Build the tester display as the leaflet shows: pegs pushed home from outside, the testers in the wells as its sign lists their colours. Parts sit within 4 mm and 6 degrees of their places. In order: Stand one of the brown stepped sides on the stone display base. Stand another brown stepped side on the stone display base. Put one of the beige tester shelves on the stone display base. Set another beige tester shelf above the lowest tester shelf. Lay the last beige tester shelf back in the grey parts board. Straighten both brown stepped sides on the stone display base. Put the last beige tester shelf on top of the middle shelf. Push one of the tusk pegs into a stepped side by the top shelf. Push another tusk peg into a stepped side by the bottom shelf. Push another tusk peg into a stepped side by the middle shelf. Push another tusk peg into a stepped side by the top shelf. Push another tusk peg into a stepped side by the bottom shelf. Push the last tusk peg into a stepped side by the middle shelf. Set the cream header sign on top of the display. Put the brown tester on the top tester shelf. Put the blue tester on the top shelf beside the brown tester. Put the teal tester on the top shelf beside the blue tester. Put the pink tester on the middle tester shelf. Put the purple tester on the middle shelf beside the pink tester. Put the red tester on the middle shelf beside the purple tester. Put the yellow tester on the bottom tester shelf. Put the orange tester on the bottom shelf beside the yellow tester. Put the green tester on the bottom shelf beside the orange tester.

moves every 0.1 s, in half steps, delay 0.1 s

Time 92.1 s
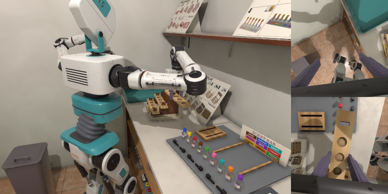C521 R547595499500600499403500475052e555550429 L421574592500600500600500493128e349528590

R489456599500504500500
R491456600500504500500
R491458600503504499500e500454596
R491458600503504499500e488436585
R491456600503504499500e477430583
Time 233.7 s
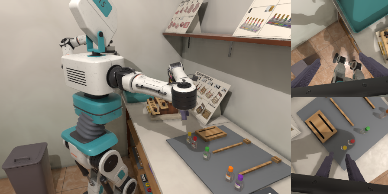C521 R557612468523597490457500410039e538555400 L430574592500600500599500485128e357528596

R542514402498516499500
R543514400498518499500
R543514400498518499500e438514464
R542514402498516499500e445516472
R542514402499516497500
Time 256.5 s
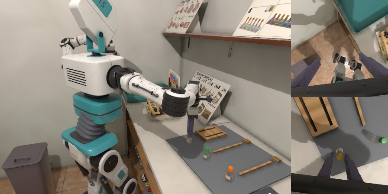C521 R561634459500600500487500401033e529559392 L430574592500600500599500485128e358528596

hold
R500500500
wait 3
R500496500
R500482500
R496464507
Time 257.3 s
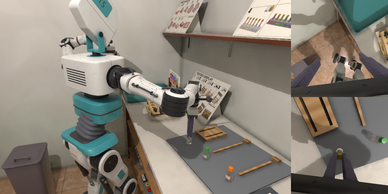C521 R561634459500600500487500401017e528559392 L430574592500600500599500485128e358528596

R484454537500498500500
R468452567500496500500
R450460580497494501500
R431468581499494502500
R422474576502494501500
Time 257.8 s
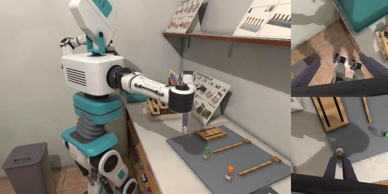C521 R556624469501600500489500401017e536557399 L430574592500600500599500485128e358528596

R417476573502494501500
R415476572501494503500
R417476573501494503500e551466591
R419476574502494501500e547456603
R420476575502494501500
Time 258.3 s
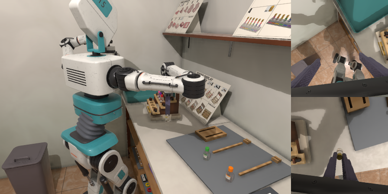C521 R535616490501600499495499400017e551550420 L430574592500600500599500485128e358528596

R427474583501494503500
R440472593501494503500
R459472601501494503500e504464623
R477472606502494501500e494468608
R495472609504492502500e485474594
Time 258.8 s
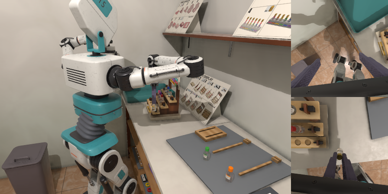C521 R515609515501600499501499400017e557539455 L430574592500600500599500485128e358528596

R507472609e483486586
R513474610503494499500e478486582
R518476610503492499500
R517478612503494499500
R515488611503494499500
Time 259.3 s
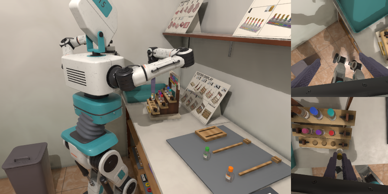C521 R516601545500600499507499400017e552534480 L429574592500600500599500485128e358528596

R506520601503492499500
R495552588503494499500
R489576571504494497500
R486586554504494497500
R492572532
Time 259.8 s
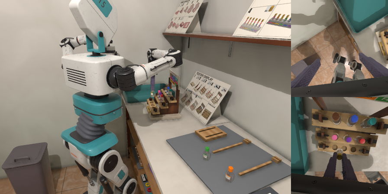C521 R515609570500600499513499401017e541540501 L430574592500600500599500485128e358528596

R500546512
R504522502
R503508499500500500500
R503502499
hold
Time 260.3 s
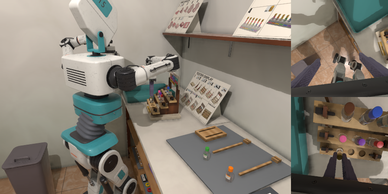C521 R514620575500600500514500401017e539546504 L430574592500600500599500485128e358528596

hold
hold
R500502500
R500506500
R500510500
R500512500
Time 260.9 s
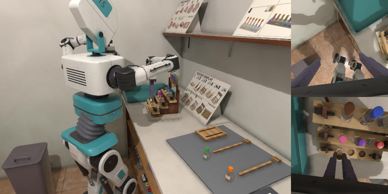C521 R514621574500600500514500401017e539546504 L429574592500600500599500485128e357528596

R500512500
R500510500
R500510500
R500512500
R500512500
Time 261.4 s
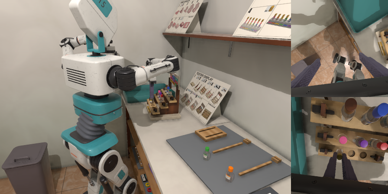C521 R514624575500600500514500401017e539548505 L430574592500600500599500485128e357528596

R500500500
hold
hold
hold
hold
hold
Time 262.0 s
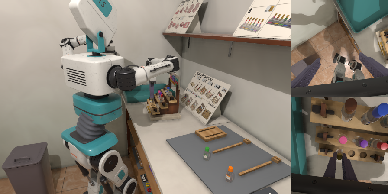C521 R514624575500600500514500401017e539548505 L429574592500600500599500485128e357528596

R500500500500500500515
R501500498500500500513
hold
R500500500
R500496500
R500478500
R499458493
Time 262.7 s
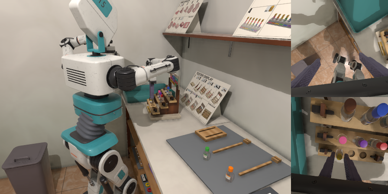C521 R514624574501600500514500401030e540548504 L430574592500600500599500485128e357528596

R495456459500502500500
R493466421
R494476399499504502500
R495482392499506502500
R502488392
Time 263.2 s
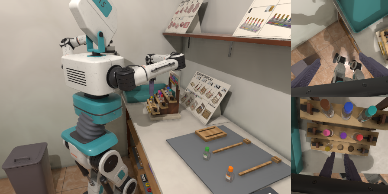C521 R513614560500600501513501401030e547542493 L430574592500600500599500485128e357528596

R511494392497504501510
R524498393497506501500e530496403
R537502395497506501500e525502395
R544508399497504501500e519508385
R549510401497504501500
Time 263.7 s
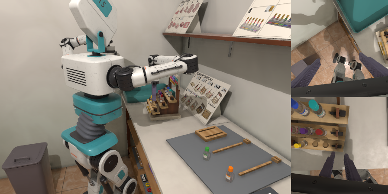C521 R518613531500600501508501400039e557541466 L430574592500600500599500485128e357528596

R551510402497504501500
R552510401498504499500
R552510401498506499500
R551510402
R551510402497504501500
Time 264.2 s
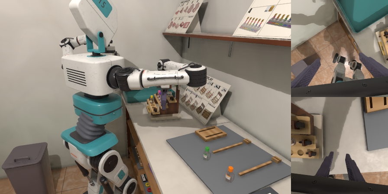C521 R532615504500600501504501400040e555547432 L430574592500600500599500485128e357528596

R550510400498504499500
R551508402498504499500
R551508402498506499500
R551510402498506499500
R552510401496504498500e428532436
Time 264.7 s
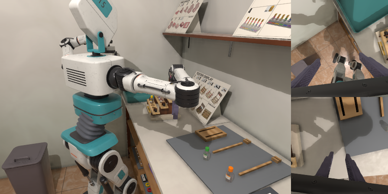C521 R545618477500600501500501400040e539556402 L429574592500600500599500485128e357528596

R553508403498504499500
R552510405498504499500
R551510402498504499500
R551508402498506499500e447514471
R551508402e457510479
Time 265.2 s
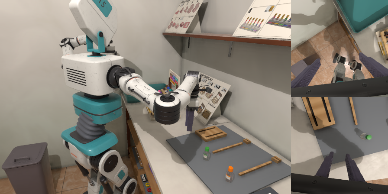C521 R558620453500600501496501400040e520562387 L430574592500600500599500485128e357528596

R553508403498504499500e466506484
R553508403498506499500e473502487
R551510402e483500493
R551510402496504498500e489504496
R553508403496506498500e498500499
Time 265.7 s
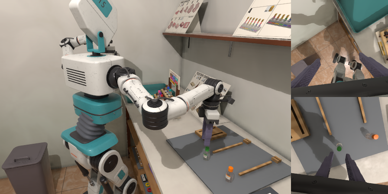C521 R573623423499600501492501400040e511564383 L430574592500600500599500485128e357528596

R553508403498506499500e510494503
R551508407e513494505
R544508424499504497500e515496506
R532506445e515496506
R518502471
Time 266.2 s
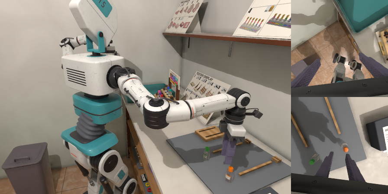C521 R586625398499600501487501401040e513564383 L430574592500600500599500485128e357528596

hold
hold
hold
hold
hold
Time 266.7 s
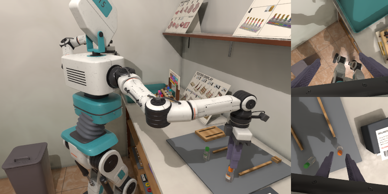C521 R588626394500600500487500401040e514563384 L429574592500600500599500485128e357528596

R501518498500500500494
R501534498
R501538498
R500534500
R500520500
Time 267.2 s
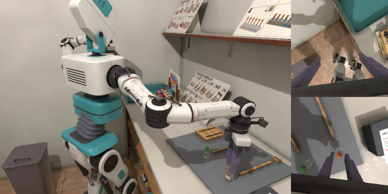C521 R588632394500600500487500401034e514564384 L430574592500600500599500485128e357528596

R500508500500500500466
hold
hold
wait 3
R500498500
R500482500e500502500
